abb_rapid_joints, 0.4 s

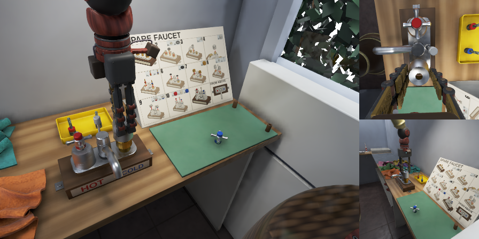R joints -33 16 38 93 0 31 -77, 477 290 1014, 1 0 -100, 93 36 1, 47. Torso joints 380. Camera 57 256 1350, 76 -20 -62, -19 -98 9
MoveAbsJ [-33.0,16.0,38.5,93.3,-0.4,31.4,-77.5], vmax, fine, tool0;
g_MoveTo 46.9;
Set_torso [380.2];

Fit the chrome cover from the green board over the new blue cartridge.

MoveAbsJ [-33.4,14.8,39.5,94.6,-1.4,28.5,-76.3], vmax, fine, tool0;
g_MoveTo 41.4;
